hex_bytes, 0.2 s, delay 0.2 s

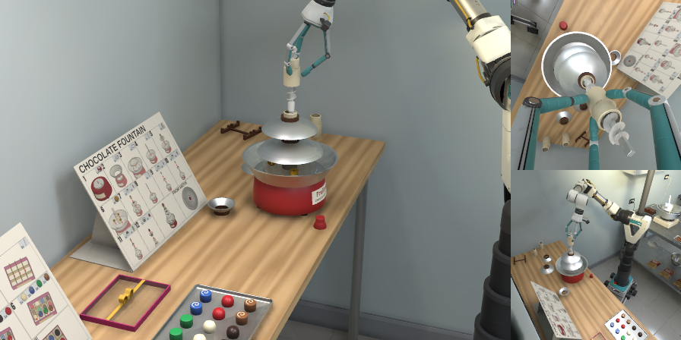R 114 674 2133, -31 94 10, -90 -33 30, 39, tips 0 -21 197, 26 10 199, -26 11 198. Base. Camera 1078, 0 42 91, 100 0 0

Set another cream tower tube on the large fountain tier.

7FA7AB8F3800800800DCC800800800800800800800800800800800800
